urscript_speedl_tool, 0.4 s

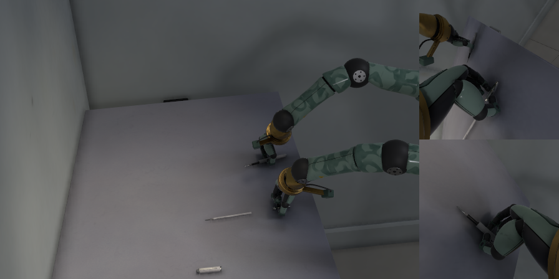R 80 1025 1621, 0 100 0, -27 0 96, 0, tips 15 30 89, 16 47 90, 6 37 53. L 87 1023 1395, -31 95 -3, 13 1 -99, 4, tips 14 -27 90, 15 -50 91, 5 -37 62. Camera 1022, -4 50 86, 100 8 0

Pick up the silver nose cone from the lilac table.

speedl(in_tool([0.000, 0.000, 0.000, 0.00, 0.00, 0.00]), a=5) # right
rq_move(255) # right
set_thumb([0.000, 0.000, 0.000]) # right
set_index([0.000, 0.000, 0.000]) # right
set_middle([0.000, 0.000, 0.000]) # right
speedl(in_tool([0.000, 0.000, 0.000, 0.00, 0.00, 0.00]), a=5) # left
rq_move(255) # left
set_thumb([0.000, -0.013, 0.000]) # left
set_index([0.002, 0.005, 0.002]) # left
set_middle([0.000, 0.000, 0.000]) # left
